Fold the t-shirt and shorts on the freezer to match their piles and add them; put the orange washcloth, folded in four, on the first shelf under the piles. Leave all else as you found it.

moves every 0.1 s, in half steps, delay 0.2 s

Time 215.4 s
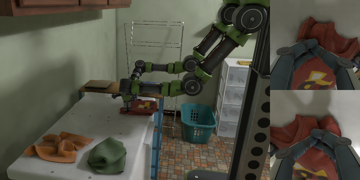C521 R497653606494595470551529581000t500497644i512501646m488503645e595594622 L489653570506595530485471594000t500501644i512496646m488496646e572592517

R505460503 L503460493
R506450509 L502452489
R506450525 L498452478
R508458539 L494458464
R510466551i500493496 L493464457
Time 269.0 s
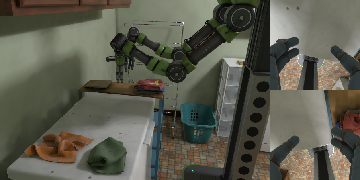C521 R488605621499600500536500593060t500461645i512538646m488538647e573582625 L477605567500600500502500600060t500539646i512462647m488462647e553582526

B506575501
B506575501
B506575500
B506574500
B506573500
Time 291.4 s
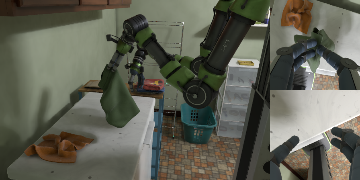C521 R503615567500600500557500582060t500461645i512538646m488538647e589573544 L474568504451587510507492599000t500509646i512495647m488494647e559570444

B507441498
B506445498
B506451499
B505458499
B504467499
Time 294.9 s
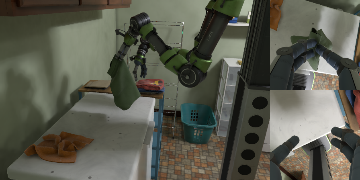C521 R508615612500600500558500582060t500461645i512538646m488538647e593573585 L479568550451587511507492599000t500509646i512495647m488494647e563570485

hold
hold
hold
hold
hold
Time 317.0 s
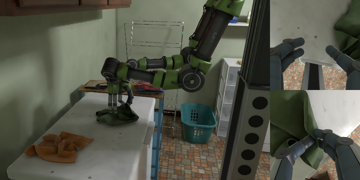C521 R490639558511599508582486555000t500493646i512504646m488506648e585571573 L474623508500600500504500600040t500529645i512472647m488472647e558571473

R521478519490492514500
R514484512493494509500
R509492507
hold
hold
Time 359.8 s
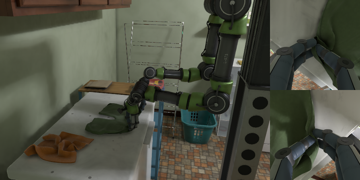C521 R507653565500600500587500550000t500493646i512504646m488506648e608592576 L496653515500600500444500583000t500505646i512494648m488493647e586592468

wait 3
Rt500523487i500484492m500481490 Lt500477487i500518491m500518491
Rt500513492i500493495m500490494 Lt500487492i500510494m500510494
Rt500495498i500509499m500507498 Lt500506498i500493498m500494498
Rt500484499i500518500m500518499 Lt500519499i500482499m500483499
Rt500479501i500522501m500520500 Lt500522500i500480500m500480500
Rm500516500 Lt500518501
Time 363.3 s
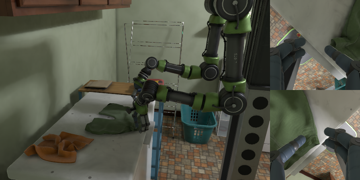C521 R510637570500600500580500560035t500473645i512525647m488526646e610592576 L507643500500600501450499587036t500527645i512474646m488474646e600591465

R515458528500474500500 L496448464500516498500
R517462532500472500500 L490452461500520500500
R518466536500472500500 L485454458500524500500
R518468536500472500500 L482458454500526500500
R518470536500472500500 L482460454500526500500
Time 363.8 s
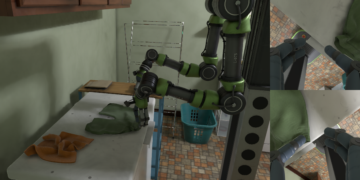C521 R513628577499600500567501574035t500473645i512525647m488526646e608592576 L505632492499600501463499593036t500527645i512474646m488474646e597592467

R517474530500474498500 L483466460498522500500
R514480524502480498500 L489474469498516498500
R510488513502488500500 L493484483
L499492492500504500500
hold
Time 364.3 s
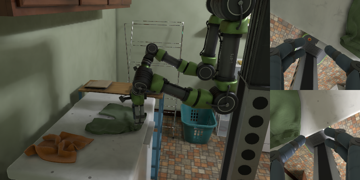C521 R516623583500600500554500584035t500473645i512525647m488526646e605592577 L502626484500600500477500597036t500527645i512474646m488474646e590592468

hold
hold
hold
hold
hold
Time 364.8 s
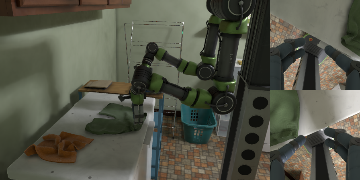C521 R516623583500600500553500585035t500473645i512525647m488526646e605592577 L502625484500600500478499597036t500527645i512474646m488474646e590592468

R502498500 L502500500
Re494506501 L502506500e498508500
Re492516501 L502514500e498516500
R502498500e488526504 L502524500e498526500
Re485532505 L502532500e498534500
Re483538505 L502538500e498540500
Re479544505 L502544500e498546500
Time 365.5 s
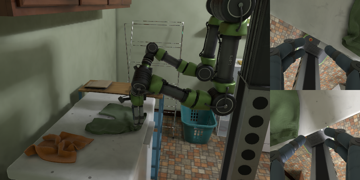C521 R516623583500600500553500585035t500473645i512525647m488526646e604596577 L502629484500600500478499597036t500527645i512474646m488474646e590596468

Re477546506 L502546500e498548500
Re475548506 L502548500e498550500
Re475546506 L502546500e498548500
Re475542506 L502544500e498546500
Re477536506 L502538500e498540500
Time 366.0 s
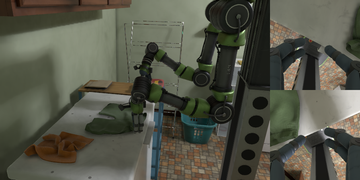C521 R516623583499600500553500585035t500473645i512525647m488526646e600606578 L502638484500600500478499597036t500527645i512474646m488474646e590607468

R502500500e479530505 L502532500e498534500
Re485522505 L502522500e498524500
L502514500e498516500
hold
hold
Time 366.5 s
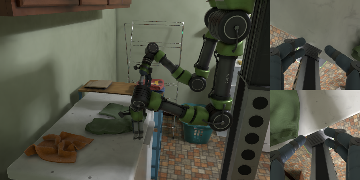C521 R516623583500600500553500585035t500473645i512525647m488526646e596612579 L502646484500600500478499597036t500527645i512474646m488474646e590613468

hold
R487502492500498500500t500497500i500503500m500503500 L503498504500502500500t500502500i500498500m500498500
R467502483500496502500t500495500i500505500m500505500 L501496508500504500500
R441504471501494504500 L500492512500508500500
R423504464501492506500 L499488516500512500500
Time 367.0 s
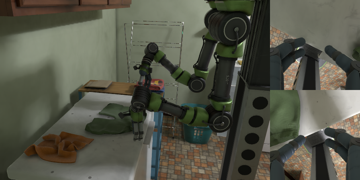C521 R514623582499600500552500585039t500471646i512527647m488528646e594612580 L502646484500600500479499598038t500528645i512473646m488473646e589614468

R412506458501490508500 L501488518500514498500
R408506456501490508500 L501486520500514498500
R408506456501490508500 L501486520500512500500
R408504456501490508500 L501486520500512500500
R409504454502490510500 L501486520500512500500
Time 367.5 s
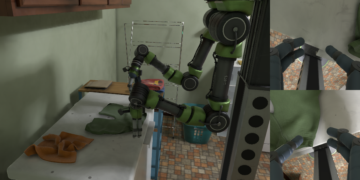C521 R495625573495600501546501589045t500469646i512530647m488530646e581609579 L502644488500600500488500599039t500529645i512472646m488472646e586614468

R411504452502490510500 L499488520500514500500
R420508442503492508500 L500492522500514500500
R430510430503492508500 L498496527500512500500
R439512421503492508500 L499498529500512500500
R442514416502492510500 L499498529500512500500
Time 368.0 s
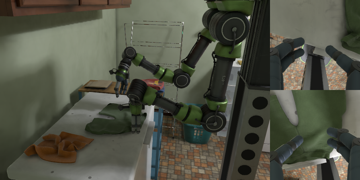C521 R476626561490599503540501592045t500469646i512530647m488530646e568604576 L501642493500600500497500600039t500529645i512472646m488472646e583614468

R444514416501492508500 L499498529500514500500
R442514416501492508500 L499498529500514500500
R442512418501492508500 L499498529502514500500
R442512416501492508500 L499498529502512500500
R442512416503492508500 L499500529500512500500
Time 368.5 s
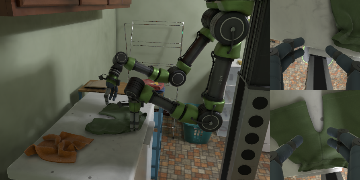C521 R462630543485599504534502594045t500469646i512530647m488530646e559599569 L500642499500600500508500600039t500529645i512472646m488472646e580614469

R442514416503492508500 L499500531500512500500
R444518418501492508500 L499502531500514500500
R449524421501494508500 L499504533500514500500
R457536422 L500510535500514500500
R464548427 L500516535500512500500
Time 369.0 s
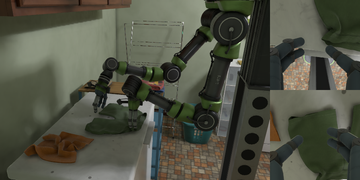C521 R449634525480598505528501596045t500469646i512530647m488530646e549590560 L499642506501600500517500598039t500529645i512472646m488472646e576613470

R474548437 L501516530502510502500
R482538452 L502514524500508502500
R490522473 L503508516
R498508490 L501502508500502500500
L503500504
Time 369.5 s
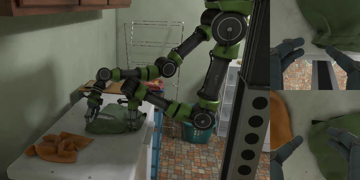C521 R443643512479598505528501596045t500469646i512530647m488530646e542580553 L499645512500600500525500597039t500529645i512472646m488472646e575613471

hold
hold
hold
hold
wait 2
R502496502
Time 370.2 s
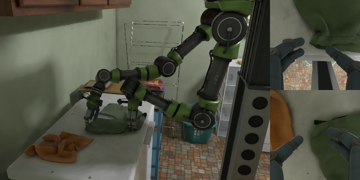C521 R443643512479598505528501596045t500469646i512530647m488530646e542580553 L499645512500600500525500597039t500529645i512472646m488472646e575613471

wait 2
R502506502 L502504500
R502514502 L500512500
R502526500 L500522500
R502534500 L498528502
R504540499 L498532502
R504542499 L498534502
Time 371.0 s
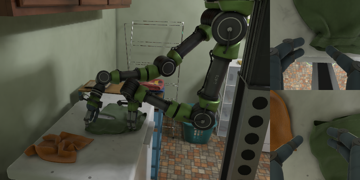C521 R442647512479598505528501596045t500469646i512530647m488530646e541579553 L499649512501600500525500597039t500529645i512472646m488472646e575613471

R504534499 L500528500
R502524500 L500522500
R504514501
R504506501
L502500502
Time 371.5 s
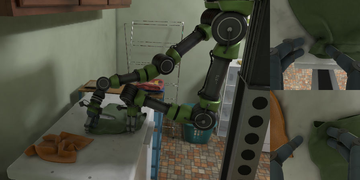C521 R442654511478598505528501596045t500469646i512530647m488530646e539576552 L498655512501600500525500597039t500529645i512472646m488472646e576613471

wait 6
L502500502
R502500502
R502502502 L502502502
R502502502 L502502502
R502502502500498502500 L502504502
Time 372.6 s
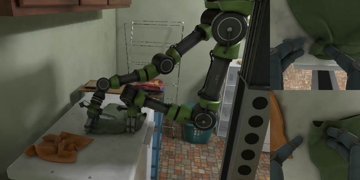C521 R443655511479598505528501596045t500469646i512530647m488530646e538576552 L498655512500600500525500597039t500529645i512472646m488472646e576613471

R502502502
R502504502 L502502502
R502504502 L502502502
hold
hold
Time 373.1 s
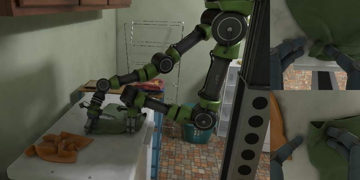C521 R442656511478597505527501596045t500469646i512530647m488530646e538575552 L498656512500600500525500597039t500529645i512472646m488472646e576613471

Lt500501501
hold
Rm500501501
hold
R505502505t500505500i500494500m500496501 Lt500495500i500505500m500504500
R505502507 L503500506
R506502509t500505500 L503500508t500494500m500504500
R506502509t500505500i500494500m500495500 L504500510t500495500i500505500m500504500
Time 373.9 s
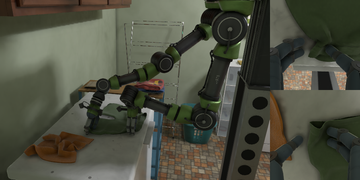C521 R442656511478597505527501596041t500471646i512528647m488529646e538575552 L498656512500600500525500597036t500527646i512474646m488474646e576613471

R506500511t500505500i500494500m500496500 L504500510t500495500i500505500m500504500
R506500511t500505500i500494500m500496501 L504500510t500495500m500504500
R506500509t500505500i500494500m500496501 L504500510t500495500i500505500m500504500
R506500509t500505500i500494500m500496501 L504500510t500495500i500505500m500504500
R508502509t500505500i500494500m500495500 L504502510t500495500m500504500
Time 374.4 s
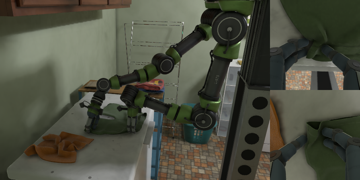C521 R442656513478597505527501596026t500478645i512520647m488522646e539577553 L499656514500600500525500597022t500519646i512481646m488479646e576613471

R506502511t500505500i500494500m500495500 L503500508t500495500i500505500m500504500
R506500509t500505500i500494499m500495500 L503500508t500495500i500505500m500504500
R506500509t500505500i500494500 L503500508t500495500i500505500m500504500
R506500509t500505500i500494500m500496501 L504502510t500495500i500505500m500505500
R506500511t500505500i500495500m500496501 L504500510t500495500i500505500m500505500
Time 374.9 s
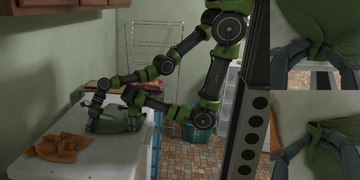C521 R443656515478597505527501596011t500485646i512511647m488515646e540579554 L499656516500600500525500597009t500512645i512487647m488485646e576613472

Rt500505500i500494500m500496501 L503500508t500495500i500505500m500505500
Rt500506499i500494499m500495500 Lt500495500i500506500m500505500
R503502504t500506499i500493499m500495500 Lt500495500i500506499m500505500
Rt500505499m500495500 L502502502t500499500i500508499m500506500
Rt500501499i500498499m500494500 Li500504498m500507499
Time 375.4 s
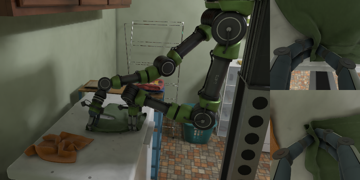C521 R443655516478597505527501596000t500490646i512506648m488509647e541580555 L499656517500600500525500597000t500507646i512491648m488490647e576613472

Rm500494500 Lm500508499
Rt500504498i500496498m500498499 Li500503498m500508499
Rt500510496i500491497m500495497 Lt500494498i500507498m500505498
R504502499t500516493i500487494m500491495 Lt500488495i500512496m500509495
Rt500519491i500485493m500488494 Lt500483491i500516493m500514492
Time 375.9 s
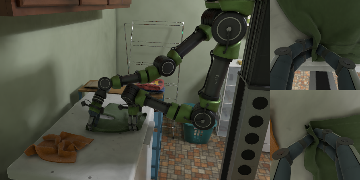C521 R443656517478597505527501596000t500489646i512505647m488505647e541580555 L499656517500600500525500597000t500508646i512492648m488493649e576613472

Lt500482490i500517492
hold
hold
R505488503 L502494502
R505472507500502500500 L503486504
R506450511 L503474506500502502500
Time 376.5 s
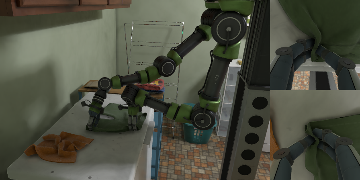C521 R444655516478597505527501596000t500491646i512504647m488505646e541581555 L499656517500600500525500597000t500507646i512493648m488494647e576613472

R507434515498502500500 L505466507
R507426521498502500500 L506460511500504502500
R513428528 L508462515
R514432534500502500500 L507462519
R515436540 L510466523500502500500
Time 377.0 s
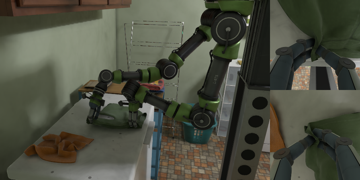C521 R445643520478597504528502596000t500492645i512504647m488505646e546586558 L500649519499600500526500596000t500507646i512493648m488494647e575613472

R515438544 L510466525
R518440548500502500500 L510470527500504500500
R521448553 L511472529
R520452560 L511474531500504500500
R522458563500502498500 L513476532
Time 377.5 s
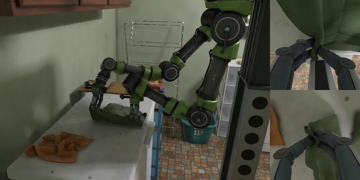C521 R448629530477597504530502595000t500492645i512504647m488505646e549590562 L502642524499600500528500596000t500507646i512493648m488494647e573613474

R522458563 L514478534
R525466565 L514482534500502500500
R525476569 L514484536500504500500
R526482571 L514488536
R524484573500502500500 L514490538
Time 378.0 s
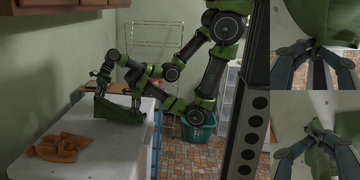C521 R453621545478597504531503595000t500492645i512504647m488505646e552593568 L504638533499600500530500595000t500507646i512493648m488494647e571612476

R526492573 L514494538500502500500
R526500573 L515498540
R526508573 L515500540500504500500
R524510573500502500500 L515502540
R524516571 L514504538
